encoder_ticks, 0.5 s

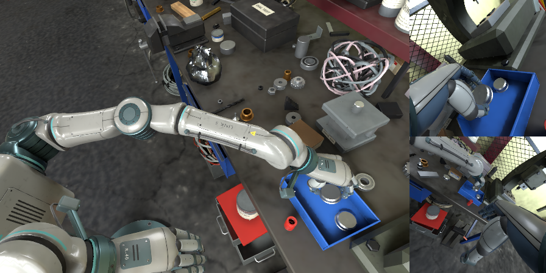R joints 144 34 64 111 87 67 -149, 489 0 241, 0 0 -100, 91 41 0, 93, tips 15 -10 122, 21 103 119, 4 105 123, -13 105 119, -28 101 98. L joints 97 18 64 33 -70 -40 28, 832 211 89, 23 -2 -97, -97 2 -23, 44, tips 15 -14 122, 24 -73 123, 6 -72 123, -8 -30 69, -17 -31 60. Torso joints 736. Camera 628 -43 683, -21 55 -81, 98 16 -14
3681,2439,2771,3312,3034,2809,356,93,15,-10,122,21,103,119,4,105,123,-13,105,119,-28,101,98,3155,2255,2780,2421,1257,1595,2370,44,15,-14,122,24,-73,123,6,-72,123,-8,-30,69,-17,-31,60,736

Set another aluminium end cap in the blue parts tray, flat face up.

3681,2439,2771,3313,3034,2809,356,93,15,-10,122,21,103,119,4,105,123,-13,105,119,-28,101,98,3107,2240,2756,2400,1250,1654,2361,29,16,-20,121,24,-69,122,6,-67,122,-9,-30,67,-16,-32,61,736
